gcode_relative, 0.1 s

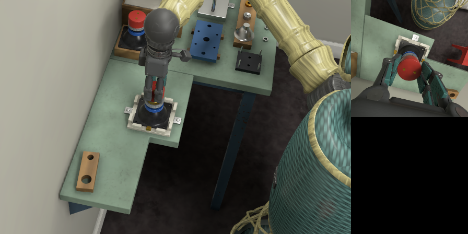R 575 -133 127, 1 0 -100, -3 100 0, 51. Camera 439 853 1273, 4 -62 -79, -98 -18 9

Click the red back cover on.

G91 G1 X0.1 Y-0.2 Z-3.2 A0.0 B0.0 C0.0 S42.0
